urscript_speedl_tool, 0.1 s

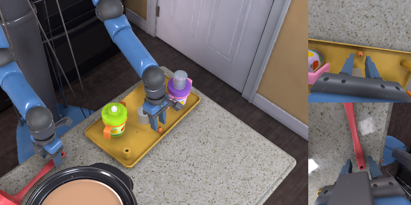R -302 1120 675, 0 100 0, -82 0 57, 50. L 65 1112 829, 11 99 -11, -68 0 -74, 34. Base. Camera 1157, 3 77 64, 100 -4 0

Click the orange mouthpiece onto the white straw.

speedl(in_tool([0.000, 0.000, 0.000, 0.00, 0.00, 0.00]), a=5) # right
rq_move(121) # right
speedl(in_tool([-0.012, 0.002, 0.064, 0.00, 0.00, 0.00]), a=5) # left
rq_move(162) # left
set_base([0.000, 0.000, 0.00])
